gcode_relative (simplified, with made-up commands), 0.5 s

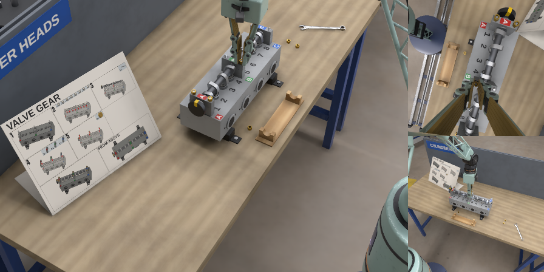R 707 -198 203, 0 0 -100, 99 16 0, 12. Camera 59 1106 1438, 35 -58 -74, -86 -51 0

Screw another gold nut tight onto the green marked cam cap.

G91 G1 X0.0 Y0.0 Z0.0 A0.0 B0.1 C-44.2 S0.0
